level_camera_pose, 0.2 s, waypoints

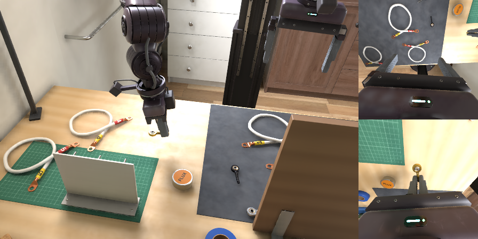R -27 494 555, 20 98 0, -1 0 100, 5. L 255 277 543, 0 100 0, -95 0 30, 110. Camera 555, 2 63 77, 100 -2 0
R493623389520598500499500600005 L564569386500600500405500530110

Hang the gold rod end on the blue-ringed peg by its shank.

R490621388512599493491508599000
